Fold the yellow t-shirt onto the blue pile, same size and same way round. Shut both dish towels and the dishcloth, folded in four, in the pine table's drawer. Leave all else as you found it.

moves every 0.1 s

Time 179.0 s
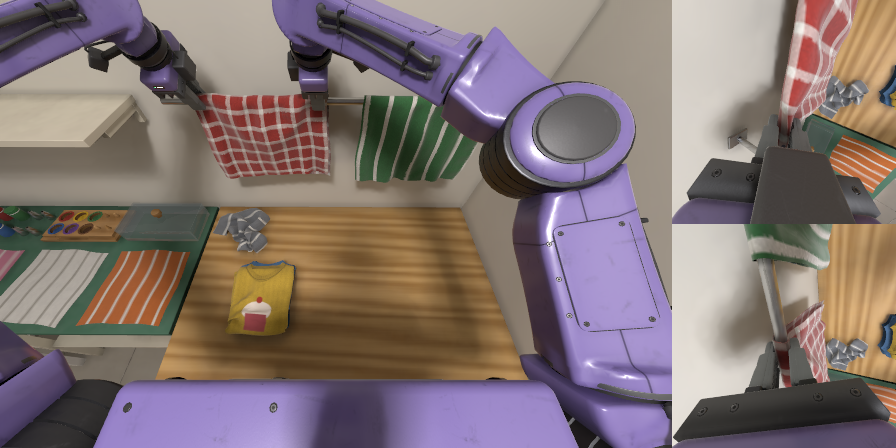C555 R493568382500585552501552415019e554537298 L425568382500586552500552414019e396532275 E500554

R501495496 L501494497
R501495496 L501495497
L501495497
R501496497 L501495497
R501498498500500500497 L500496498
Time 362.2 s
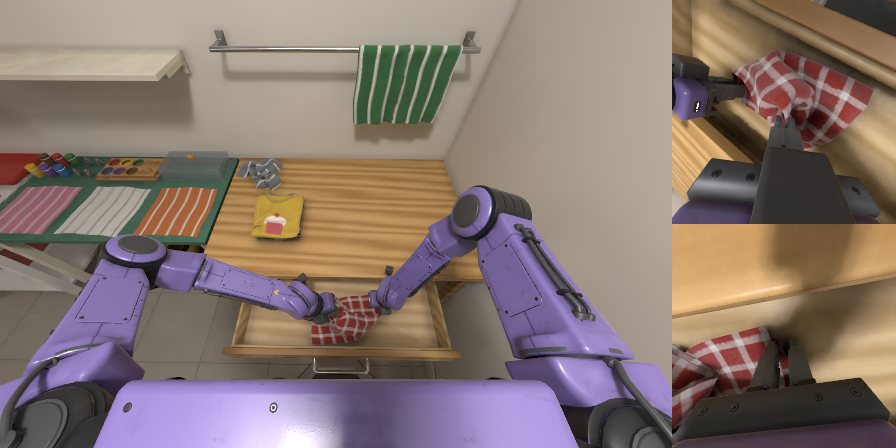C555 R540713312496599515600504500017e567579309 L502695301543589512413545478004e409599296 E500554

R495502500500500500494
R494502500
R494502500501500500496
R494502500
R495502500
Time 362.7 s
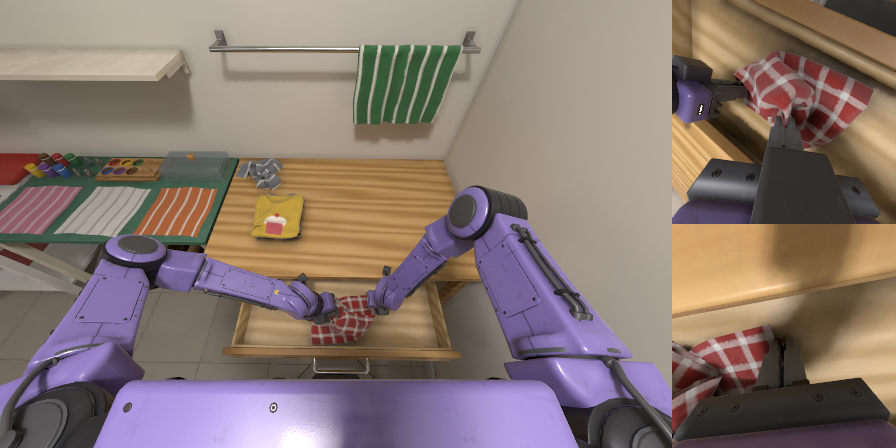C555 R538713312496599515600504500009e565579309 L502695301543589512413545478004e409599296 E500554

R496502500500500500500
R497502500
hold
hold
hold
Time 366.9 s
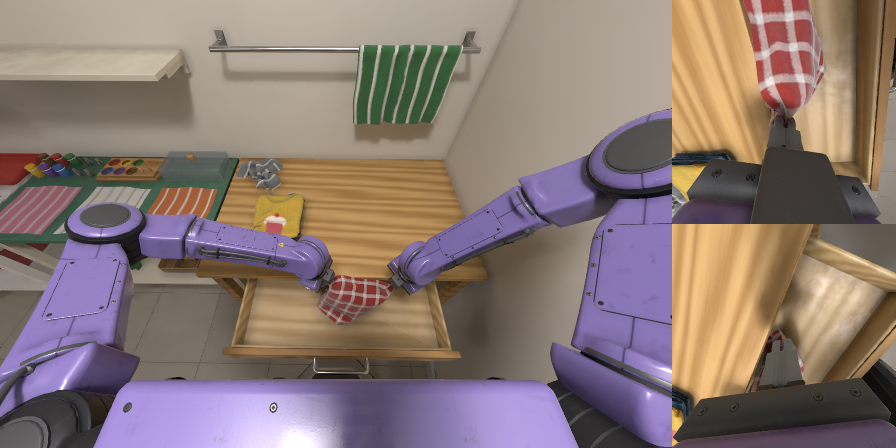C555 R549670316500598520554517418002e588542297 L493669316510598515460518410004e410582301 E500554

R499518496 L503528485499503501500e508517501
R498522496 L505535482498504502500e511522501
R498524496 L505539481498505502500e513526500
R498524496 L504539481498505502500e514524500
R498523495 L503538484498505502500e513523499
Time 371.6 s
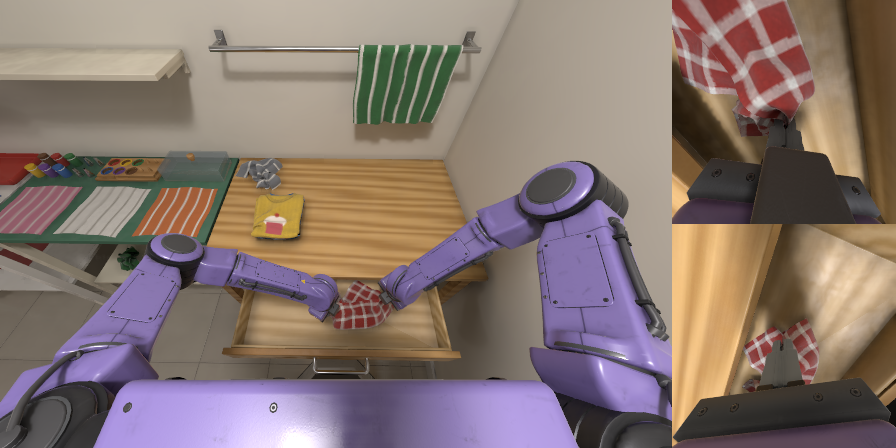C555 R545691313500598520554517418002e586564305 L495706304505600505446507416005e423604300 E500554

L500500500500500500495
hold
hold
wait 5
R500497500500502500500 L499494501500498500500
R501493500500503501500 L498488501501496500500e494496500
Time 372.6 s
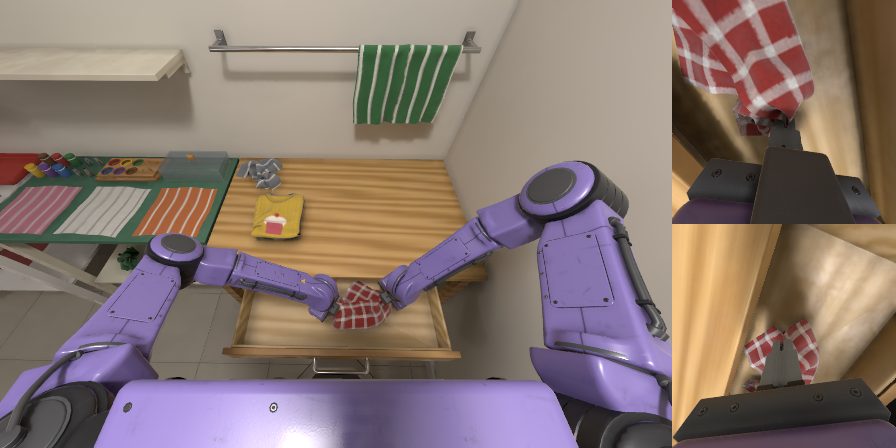C555 R545691313500598520554517417002e586564305 L495705305505600505447507416003e423603300 E500554

R503488501500504501500 L498478503502494500500e490491501
R504483502500505501500 L497472504502492500500
R505479502500506501500 L497467506502491500500
R506477503500507501500 L497464508503490499500
R506475504500508502500 L497463509503490500500e489481503
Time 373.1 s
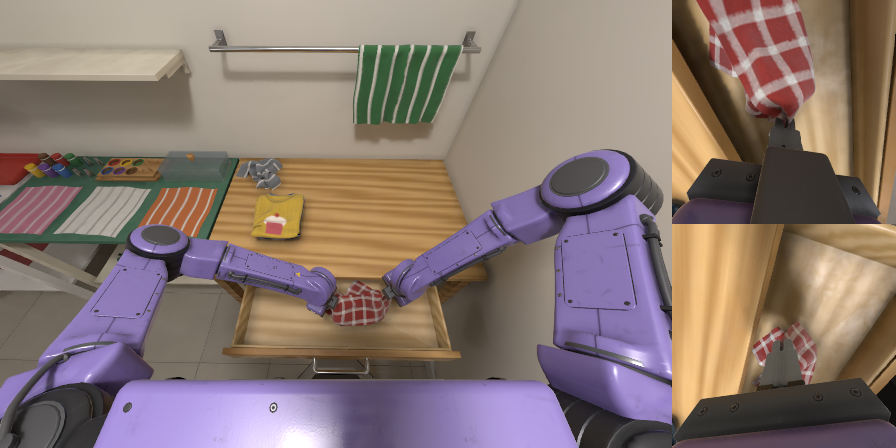C555 R547684313500598520547518413002e589558303 L494693307505599509457511410003e419598301 E500554

R507473505501509502500 L497461511503489500500
R507471506502510502500 L497459513504489501500
R508469507502511502500 L497457515504488501500
R509467509502511502500 L497456517504488501500e492476503
R509465510502511502500 L497456519504488501500e493474503
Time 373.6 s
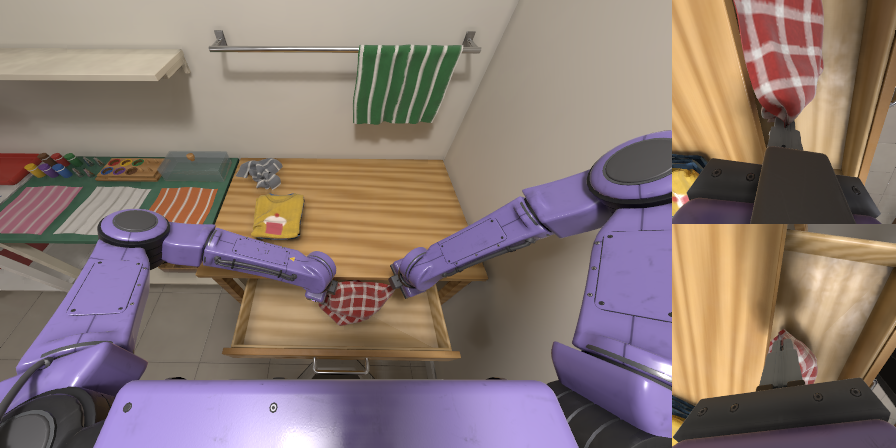C555 R550671316500597523533521408002e594548298 L493676313503599515472515405003e415588303 E500554

R509464512502511502500 L497455520504488500500e495474502
R508463513502512503500 L497454521505489500500e496472502
R507462515504511503500 L498453523506490500500e495472501
R507460518505511503500e513475475 L497453525507491499500e494473499
R507458523506510503500 L498453527508491498500e493474499
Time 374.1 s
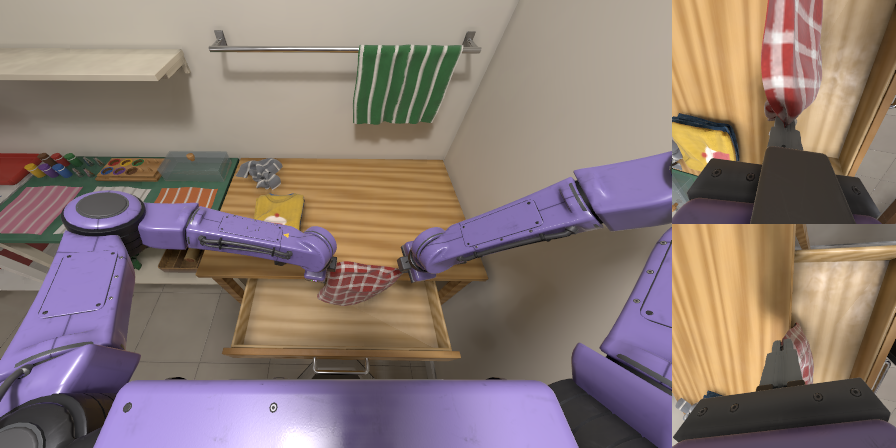C555 R553656322500596527518527405002e599536288 L491658322501597523486523404003e412577303 E500554

R507457526507510503500 L498453529509492498500e493474497
R506456528507510503500 L498452530509492498500e495475497
R505455529507510503500 L498451530510492498500e497476497
R504453528507509503500 L499449529510493498500e496475496
R503452527507508503500 L499449527509494498500e498475496
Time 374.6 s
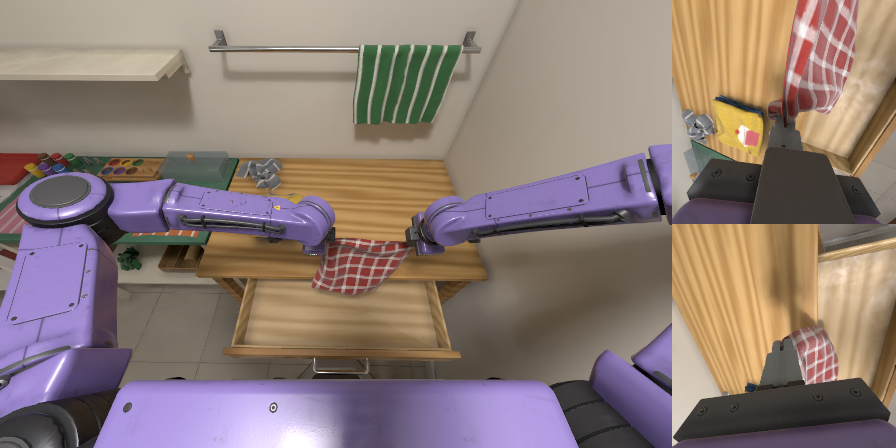C555 R555637334500593536504536407002e602528278 L491638334500593536497536407003e410567302 E500554

R502452525508506502500 L500449526509496499500e499476496
R501451524508503501500 L500449524508497499500e498477495
R500450522508501500500 L500449523508499500500e499478495
R500449521508501500500 L500448521508499500500e498477494
R500448520508501499500 L500447521508500500500e499479494
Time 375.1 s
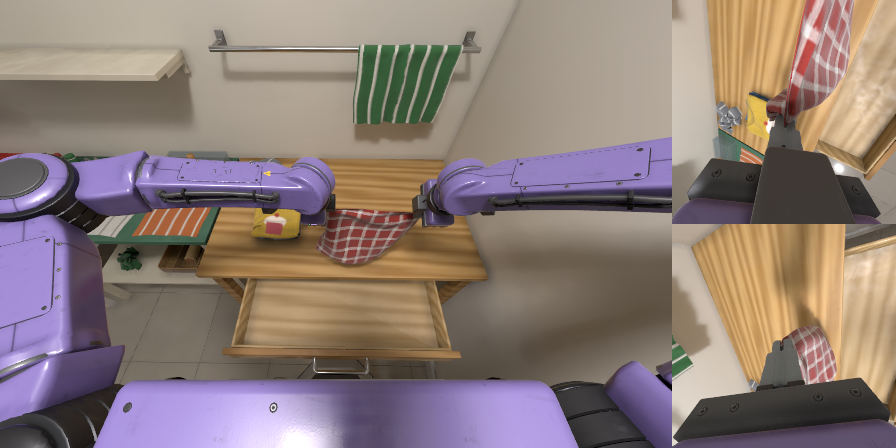C555 R556617343500589546500546411002e605522268 L491617343500589546500546411003e410558300 E500554

R500447520508500500500 L500447520508500500500e500479494
R500446519507500500500 L500447519508500500500e500480494
R500447518507500500500 L500448518508500500500e501481494
R500454515506500500500e506499488 L500456514507500500500
R501465511505500499500e509505493 L500466510506500500500
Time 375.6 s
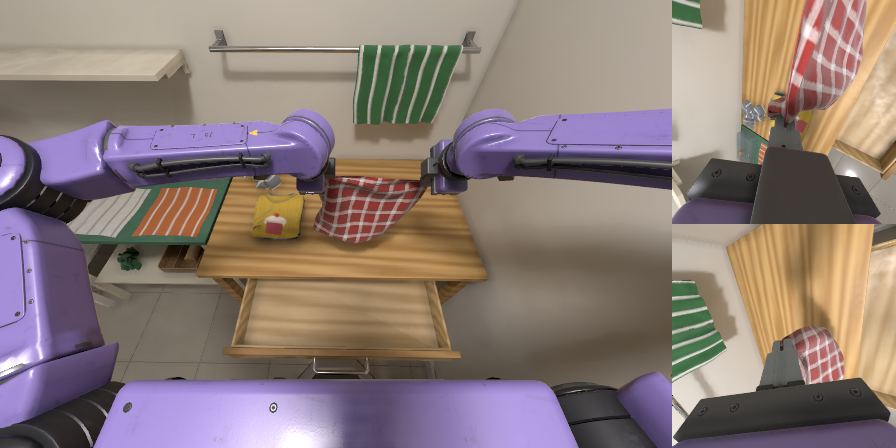C555 R556597350500584554500554416002e606520261 L491597350500584555500555416003e410550297 E500554

R501478507e509506497 L500479506
R501490503502500500500
hold
hold
hold
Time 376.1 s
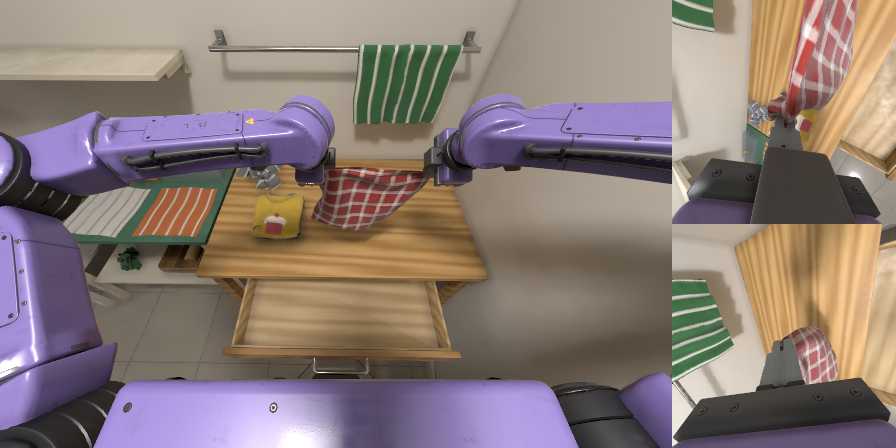C555 R556593351500583556500556417002e609521260 L491593351500582557500557418003e410548297 E500554

R500499500
hold
hold
R500500500
hold
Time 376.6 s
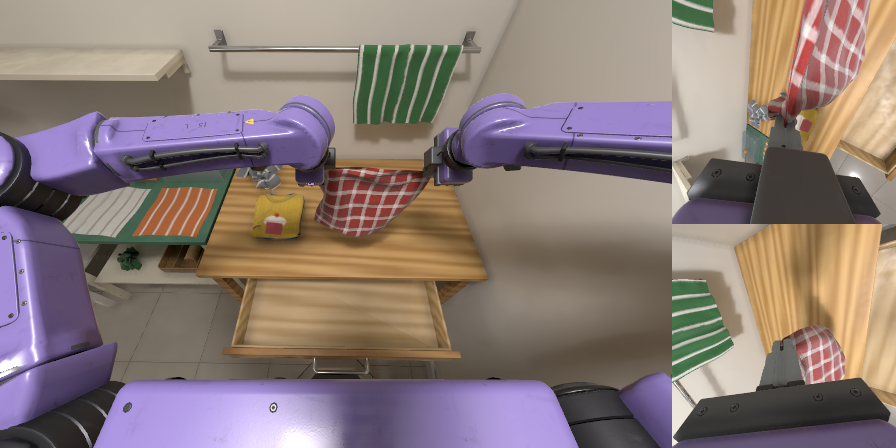C555 R556593351500583556500556417002e609521260 L491593351500582557500557418003e410548297 E500554

hold
hold
hold
hold
hold
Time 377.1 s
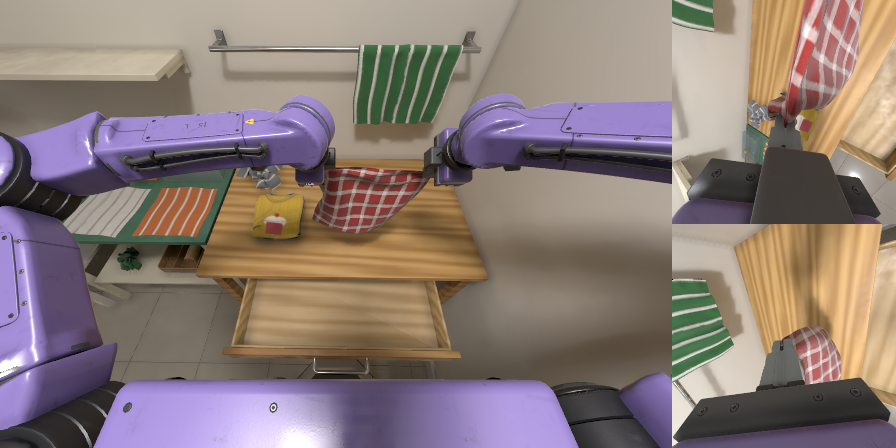C555 R556593351500583556500556417002e609521260 L491593351500582557500557418003e410548297 E500554

hold
hold
hold
hold
hold
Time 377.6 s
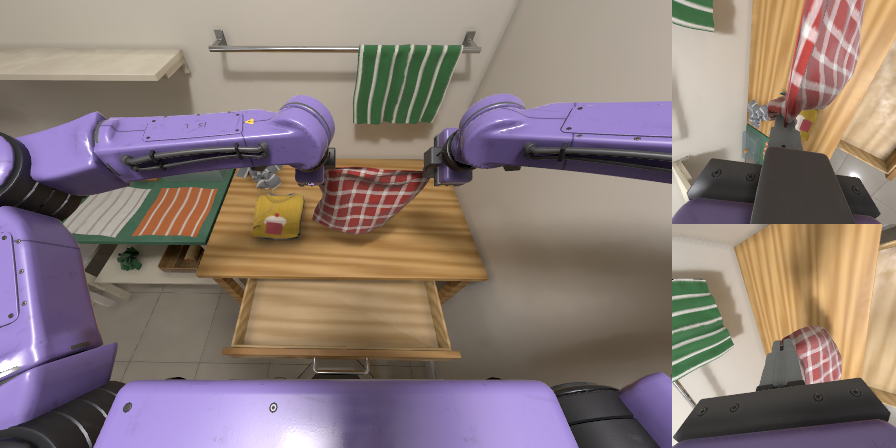C555 R556593351500583556500556417002e609521260 L491593351500582557500557418003e410548297 E500554

hold
R500511500499500500500 L500510499498500500500
R500524499497500500500 L500523499496500500500
R500540499494500500500 L500540499494500500500
R500551499492500500500e493508525 L501551499493500500500e502523509
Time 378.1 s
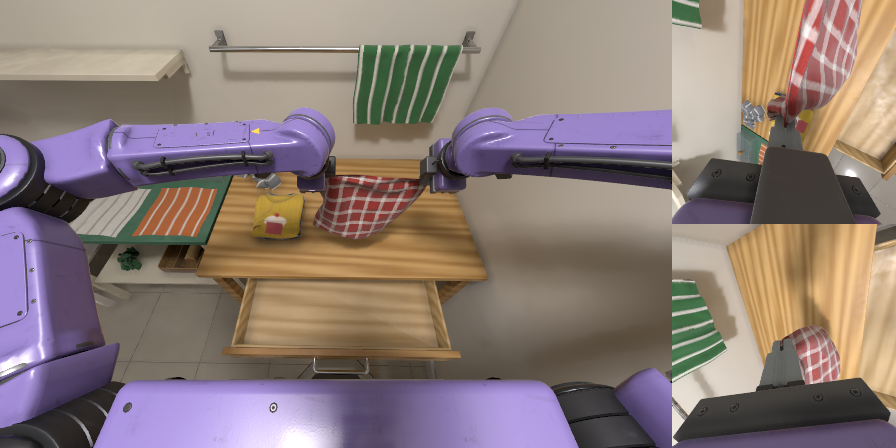C555 R556601351500585553500553415002e608522263 L491601351500585553500553415003e411550298 E500554

R500557499491500500500e492511530 L502558498491500500500e503527511
R499558498491500500500e492514531 L502560498491500500500e505529511
R499556498491500500500e491515531 L502560498491500500500e506528510
R499554497491500500500e490517531 L502559497491500500500e506529509
R499552497491500500500e490518530 L502557497491500500500e507529508
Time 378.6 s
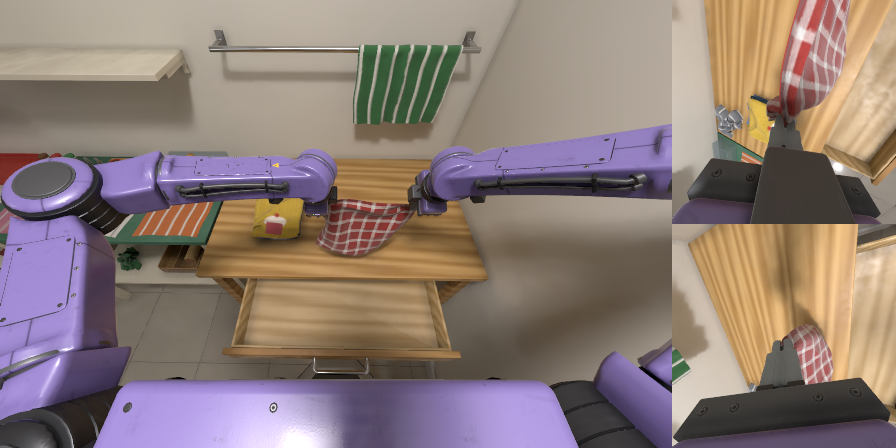C555 R555624351500591541500541409002e604527276 L492625350499591542500542409003e413561302 E500554

R498550498491500500500e490520529 L503557498490500499500e508529507
R497549499491500500500e490522529 L503556498490500499500e510529507
R497547500492500500500 L504556499490500499500e512530507
R496546501493500500500 L504555499490500500500e512530505
R494545502493500501500 L504556499490500500500e516531505
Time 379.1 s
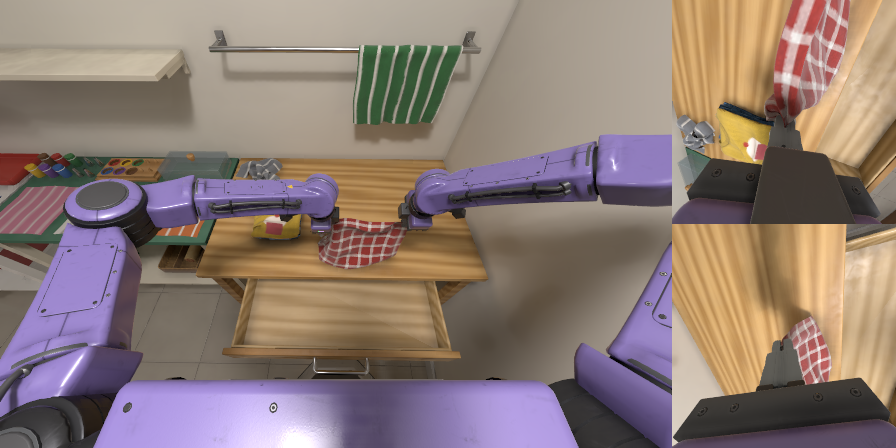C555 R554644350500595530500530405002e600536287 L493648350500596528500528404003e417573305 E500554

R493543502493500500500 L505554499490500500500e517530504
R493540502493500500500 L505552500490500499500e518530503
R493536501493500500500 L503549500490500499500e517528502
R494531501494500501500 L502545500490500499500e515527500
R495526500 L501540499492500499500
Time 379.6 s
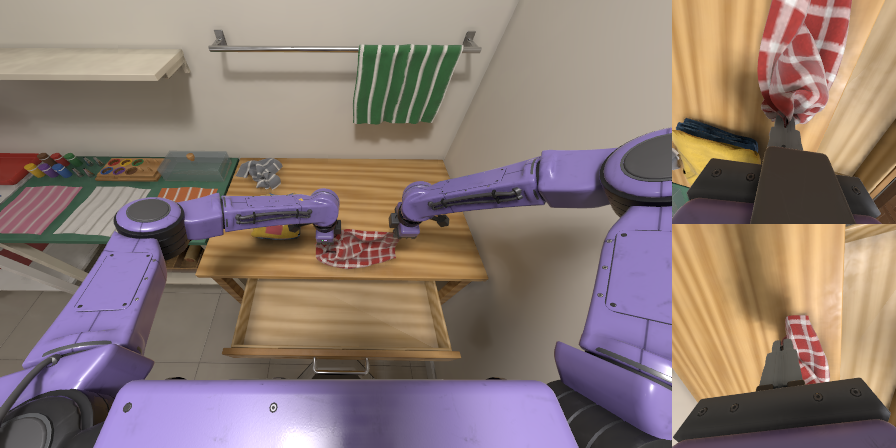C555 R552659351500598521500521402002e594546296 L495668350500599514500514401003e424585306 E500554

R496522500 L501536499493500498500
R496518499 L501532499495500497500
R497515500 L500529500495500496500
R497511499 L500522500
R498507500 L499516500497500498500
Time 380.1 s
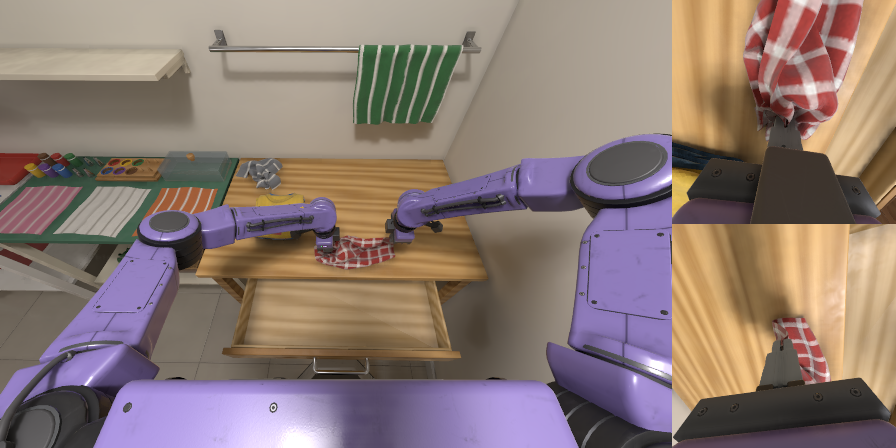C555 R550666351500598520500520402002e592551300 L495681350504600507500507400003e428592305 E500554

R499504500 L500509500
L500505499499500499500
hold
hold
hold
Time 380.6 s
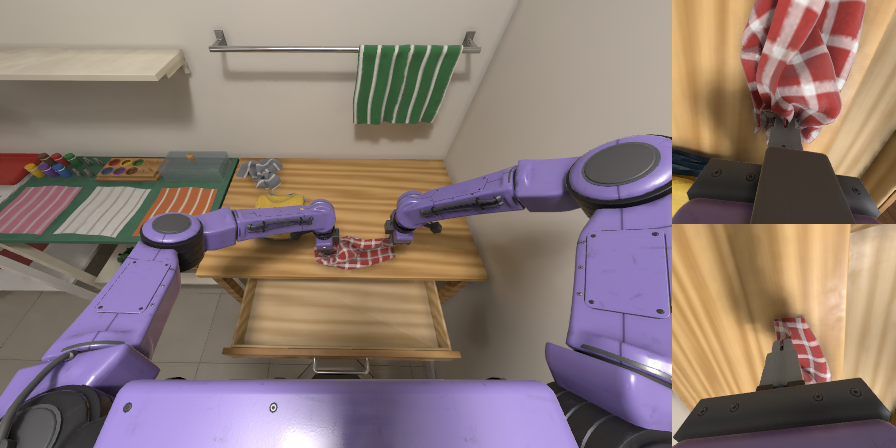C555 R550667351500598520500520402002e591551300 L495682350505600506500506400003e428593305 E500554

hold
L500500500499500500510
L500500500499500500506e500504499
hold
hold
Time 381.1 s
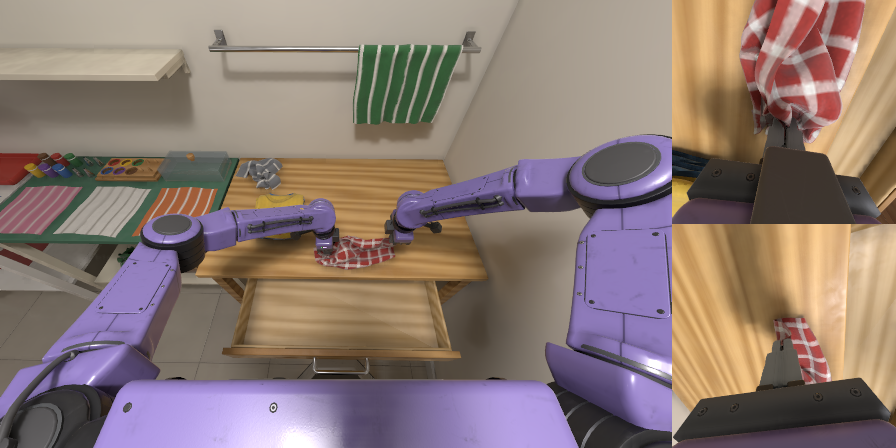C555 R550666351500598520500520402002e591551300 L495682350505600505500505400007e428594305 E500554

L499500500500500500497
L500500500
L500500500500500500507
hold
L500500500500500500507
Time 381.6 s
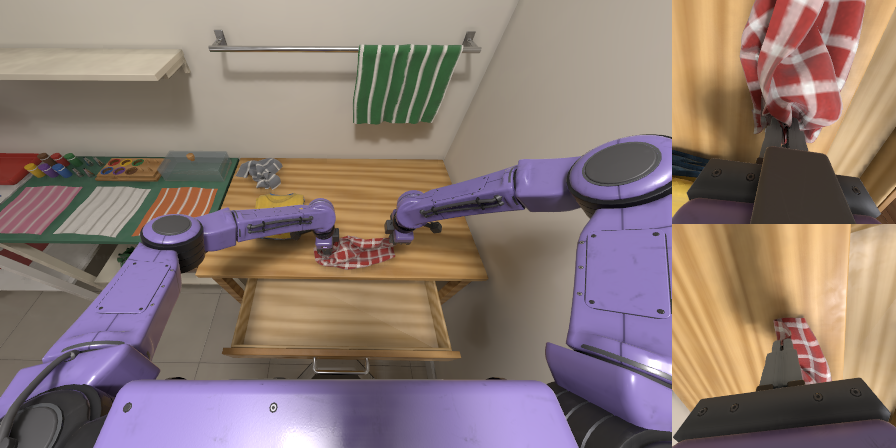C555 R550666351500598520500520402002e591551300 L495682350505600505500505400019e428594305 E500554

hold
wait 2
L498499500
L496497501500500500504
L492496501
L490496501
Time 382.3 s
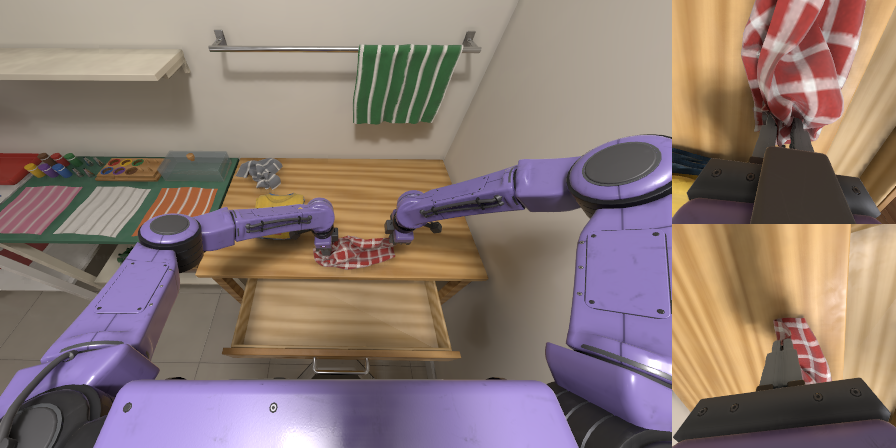C555 R550666351500598520500520402002e591551300 L494681350505600505500505400023e427594305 E500554

L488497501
L487498501
L489499501
L491500500
hold
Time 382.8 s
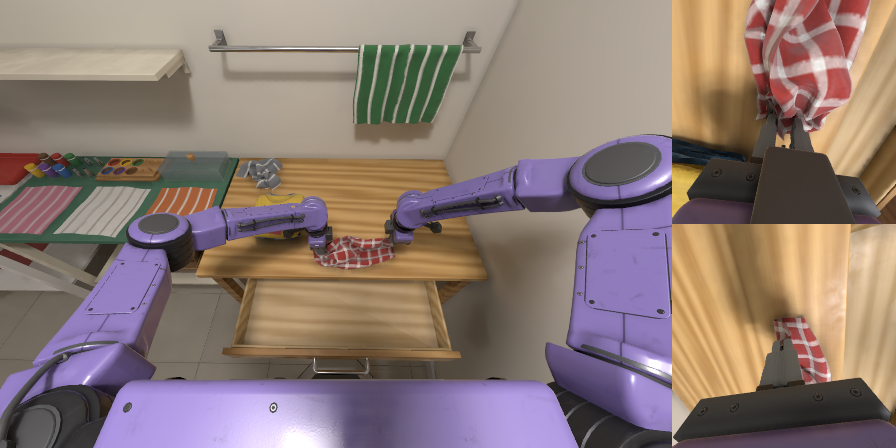C555 R550666351500598520500520402002e591551300 L489681351505600505500505400023e423593304 E500554

hold
hold
hold
L500500500500500500492
hold
hold
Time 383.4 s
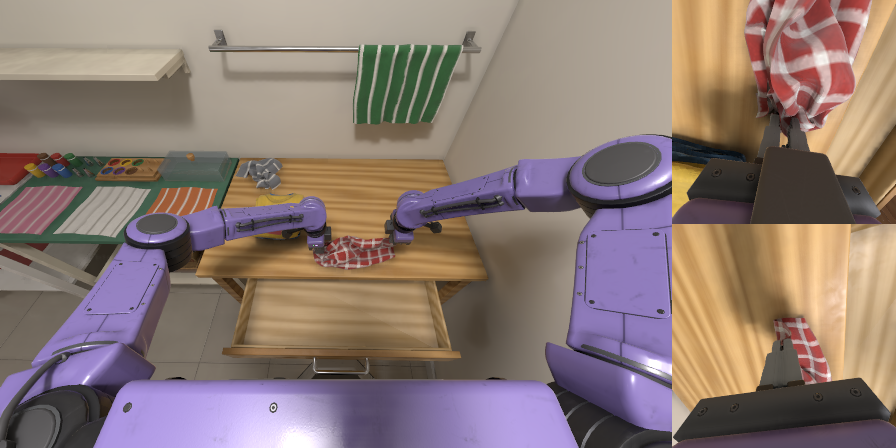C555 R550666351500598520500520402002e591551300 L489681351505600505500505400015e423592304 E500554

hold
L500499500500500500494
hold
hold
hold
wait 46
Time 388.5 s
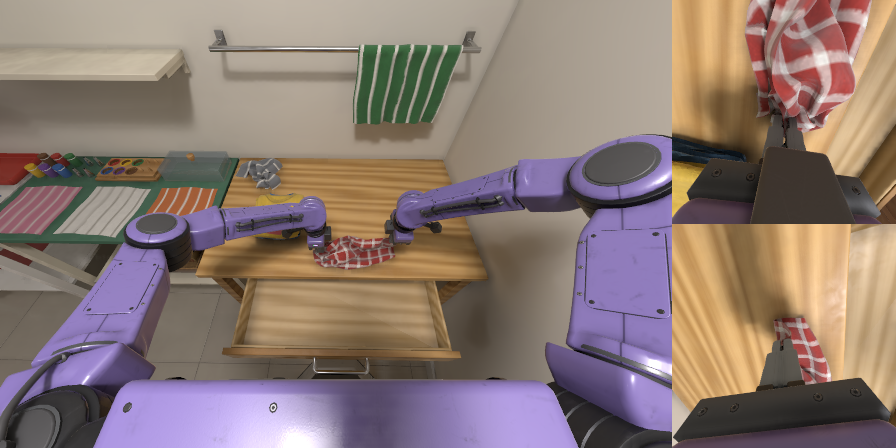C555 R550666351500598520500520402002e591551300 L489681351505600505500505400008e423592304 E500554

L500500500500500500495
hold
hold
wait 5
R501498500 L499495500501500501500
R502496500 L499490500502500501500
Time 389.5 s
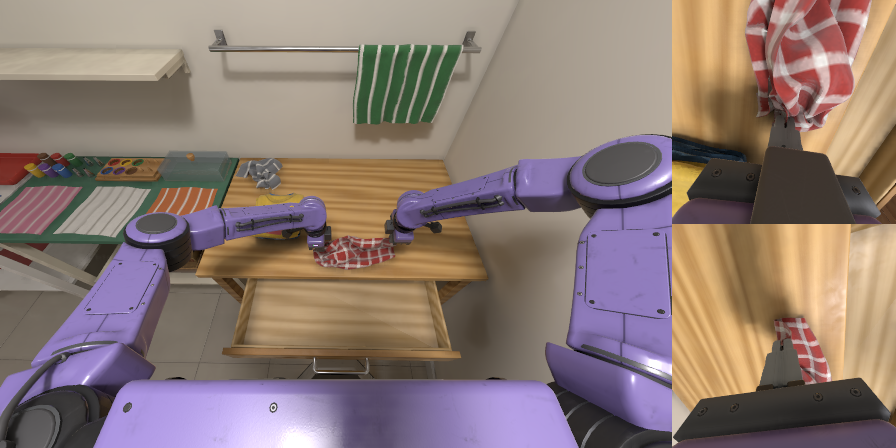C555 R550666351500598520500520402002e591551300 L489680351505600505500505400002e423592304 E500554

R503493500 L498483500503500502500e493492500
R503492499 L498477499504500502500
R503491499 L498474499504500502500
R503491499 L498472500504500502500
R504490500 L498472500504500502500
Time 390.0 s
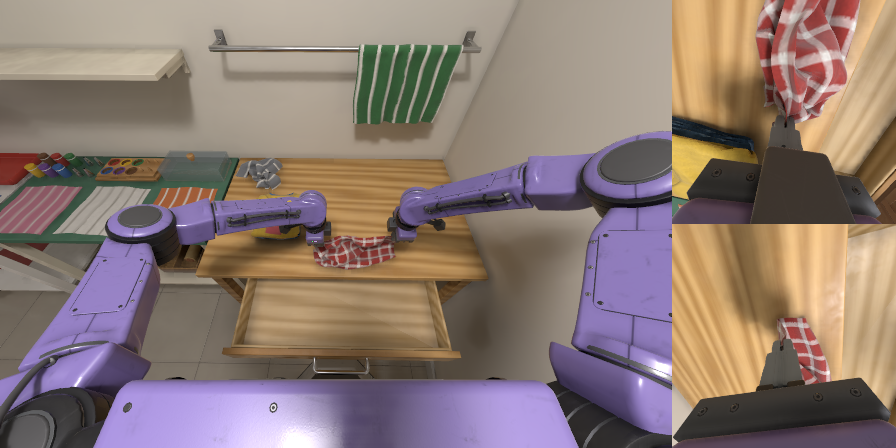C555 R551663351500598520500520402002e593549299 L488670351502599511500511401002e419587304 E500554

R504491500 L498473500504500502500
R503492500 L499478500503500502500e495488500
R502494500 L499483500503500502500e495492499
R501496500 L499490500
hold
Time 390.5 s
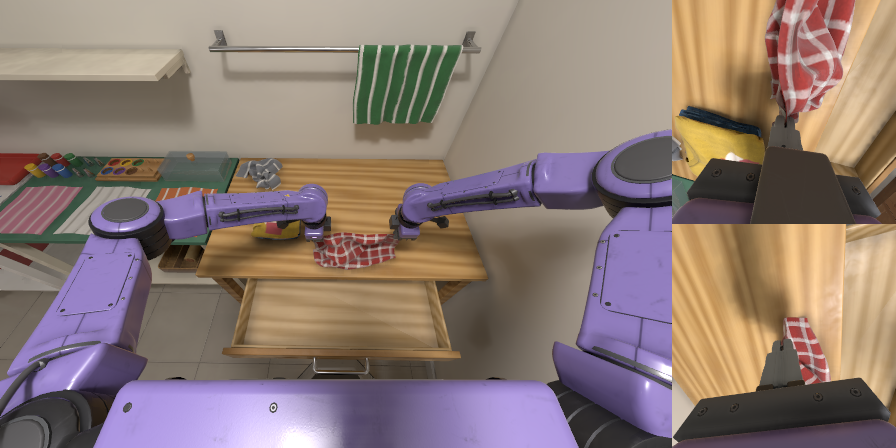C555 R552660352500598520500520402002e594548297 L487663351500599515500515401002e417582304 E500554

L500498500
hold
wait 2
R499502496499500500500 L499502495
R498504492 L497504488
R497507487498500500500 L495507480
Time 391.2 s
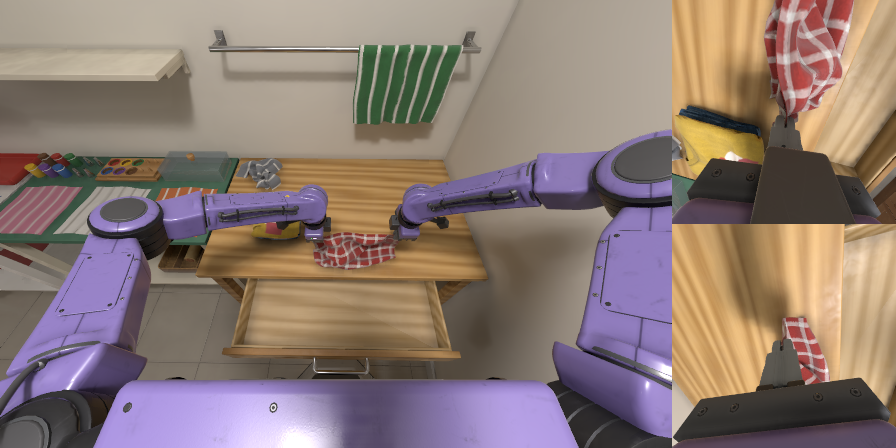C555 R552661351500598520500520402002e594548297 L487663349500599515500515401002e417582304 E500554

R495509484498500500500 L493509474
R494510482498500500500e497502502 L492511470e485503494
R494511481498500500500e497503503 L492511468e485505493
R494512480497500500500e497503503 L492512468
R495511481e496502503 L493511469
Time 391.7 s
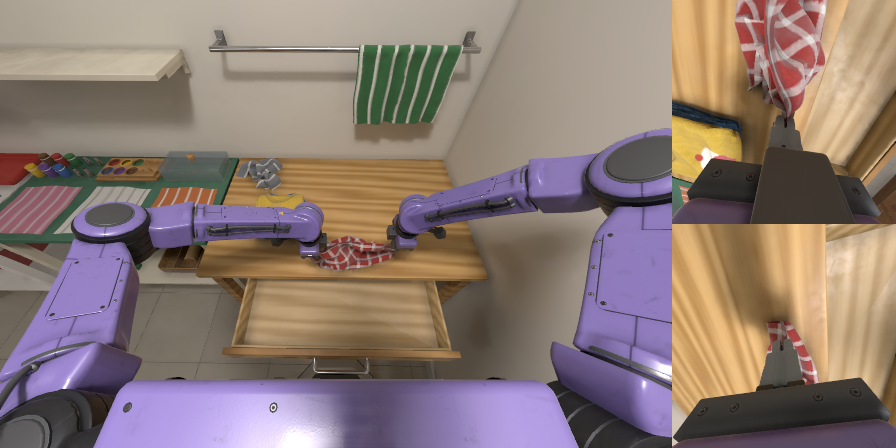C555 R550665344500599517500517401002e593548298 L484667338500599515500515401002e411583302 E500554

R496510483498500500500e495503503 L494510474
R496507487 L495507479499500500500
R497504492499500500500
L498502494
hold
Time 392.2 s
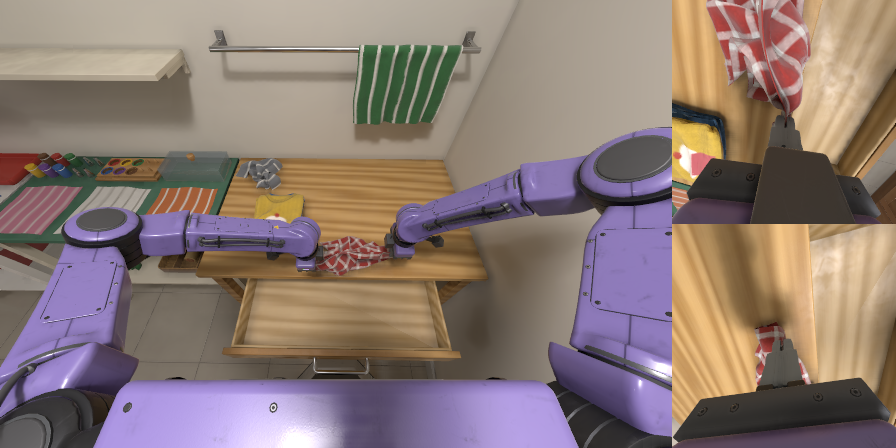C555 R549668339500599515500515401002e591548299 L482670330500599515500515401002e408584300 E500554

hold
hold
hold
R491499506
R482498513 L499500499
R468497522 L498500499
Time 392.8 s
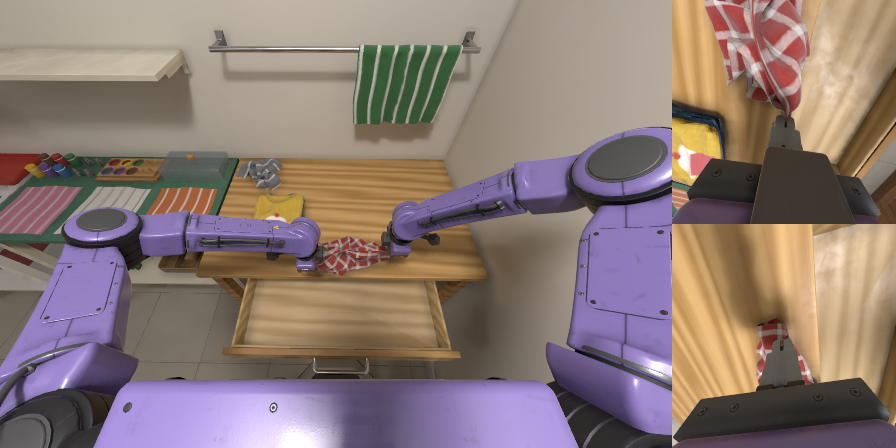C555 R545667341500599515500515401002e589549300 L482670330500599515500515401002e408584300 E500554

R460497527 L497500499
R453497528e468516515 L496500499
R452498526e468516513 L495500498
R452498522e467517512 L495500497
R453499520e466516510 L495500496
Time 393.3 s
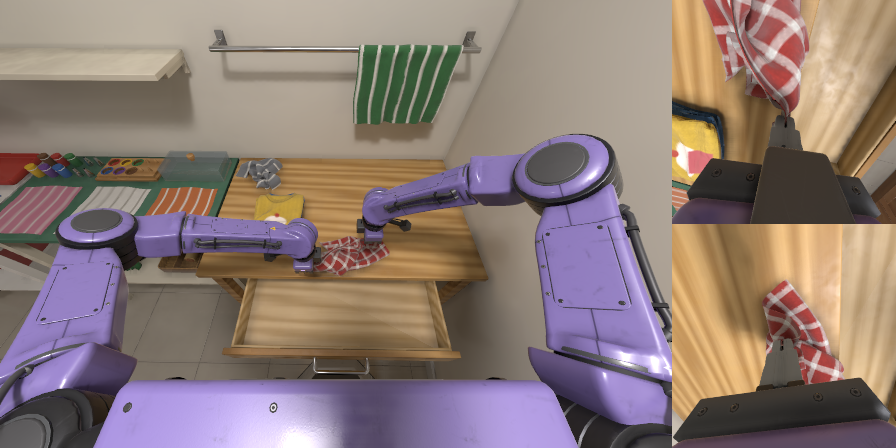C555 R527667352500599515500515401002e577554305 L481670329500599515500515401002e406584299 E500554

R451503516499500500500e464520509 L494500496
R450508513498500500500e462525508 L492500495
R450515510497500500500e461532507 L491500495
R454519508497500501500 L491500495
R466522505497500501500 L493500496
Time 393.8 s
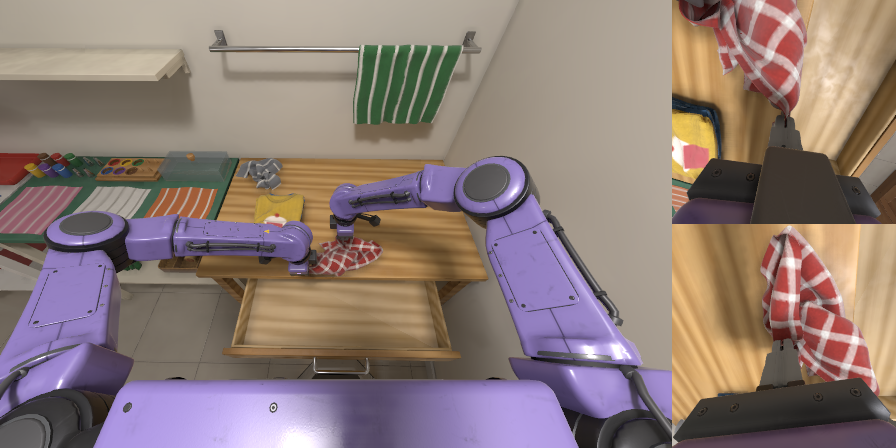C555 R508671356500599511500511401002e562565308 L478670327500599515500515401002e404583298 E500554

R479523503 L495500496
R490524501499500500500
R495525500499500500500 L498499498
R497527500
R498527500499500500500 L499500499
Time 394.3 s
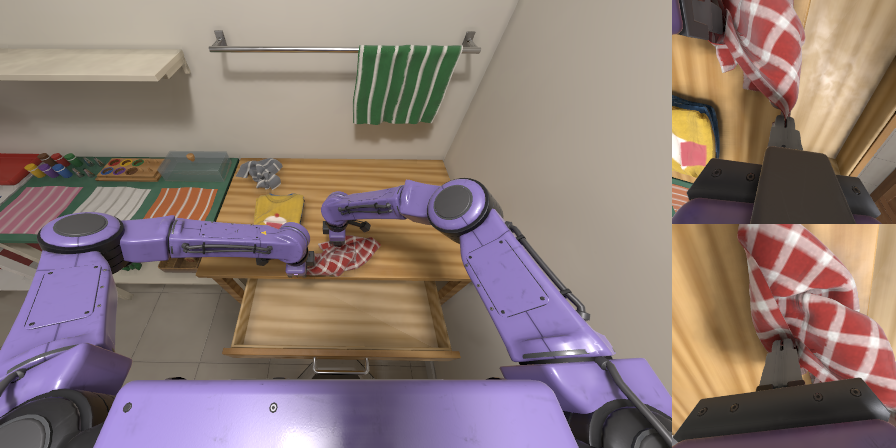C555 R503682357500600509500509400002e555576308 L476670327500599515500515401002e402583297 E500554

R499524500
R500519499
R501513499
R501509499
R501509500499500500500
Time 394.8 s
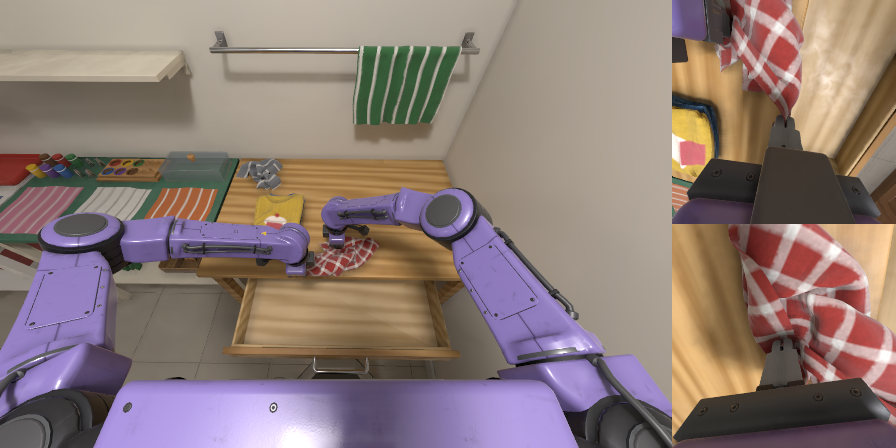C555 R503686358500600509500509400002e553581309 L476670327500599515500515401002e402583298 E500555

hold
hold
hold
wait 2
L499500503
hold
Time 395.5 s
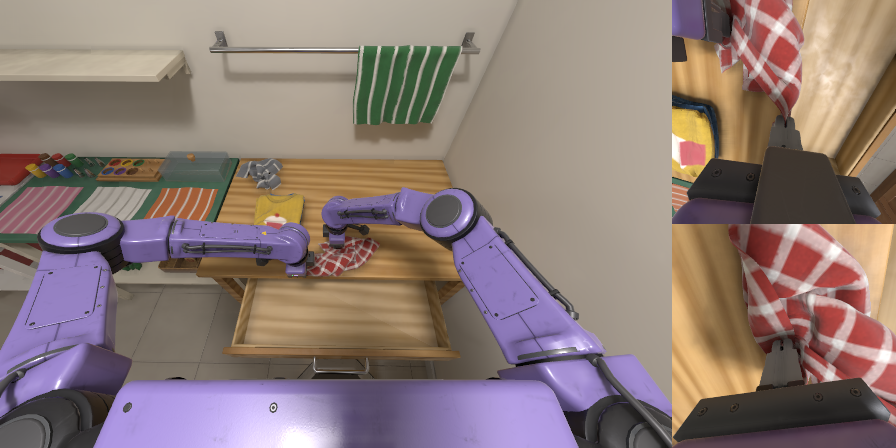C555 R503686358499600508500508400002e553581309 L476670327500599515500515401002e402583298 E500554

L500501503
hold
L500501502
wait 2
L498499499
L495498497
L491496493
